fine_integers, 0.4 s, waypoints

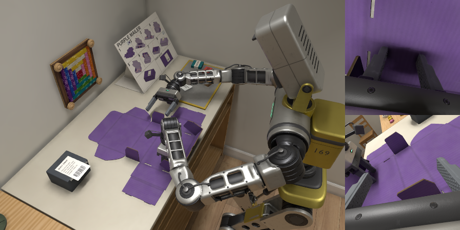R 585 -80 97, 20 94 -26, 92 -27 -27, 110. L 469 104 15, 7 -1 -100, -9 -100 0, 49. Base. Camera 178 819 1010, 25 -68 -69, -94 -34 0
58470,-7997,9663,-16909,-10117,-10206,11000,46924,10410,1528,31336,-1477,1147,4941,0,0,0

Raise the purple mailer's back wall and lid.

58686,-6369,5535,-16643,-10271,-10292,11000,46899,10327,-152,31331,-1574,1120,5025,-3,1,4
